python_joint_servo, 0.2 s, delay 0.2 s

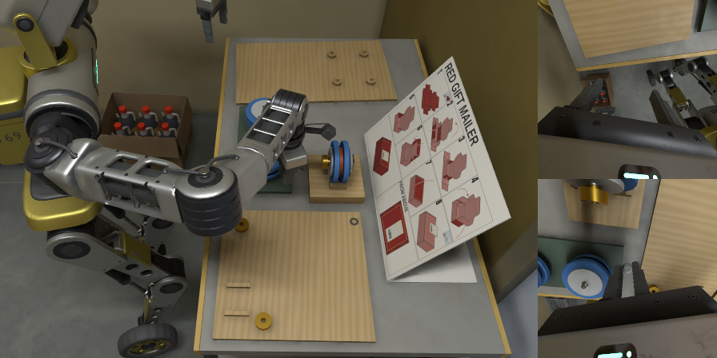R joints 107 41 -113 99 -80 76 49, 461 -190 95, 1 0 -100, 8 -100 0, 18. L joints 102 70 -97 110 -84 93 5, 400 322 141, 0 0 -100, -58 -82 0, 83. Torso joints 415. Base. Camera 269 -777 909, 15 58 -80, 97 -25 0
right.servo_j([1.863, 0.718, -1.980, 1.728, -1.389, 1.329, 0.860])
right.gripper.move(0.018)
left.servo_j([1.783, 1.217, -1.688, 1.928, -1.470, 1.623, 0.096])
left.gripper.move(0.083)
torso.move(0.415)
base.move(0.000, 0.000, 0.000)

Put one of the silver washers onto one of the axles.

right.servo_j([1.885, 0.594, -1.935, 1.825, -1.362, 1.331, 1.075])
right.gripper.move(0.013)
left.servo_j([1.817, 1.215, -1.727, 1.929, -1.462, 1.611, 0.095])
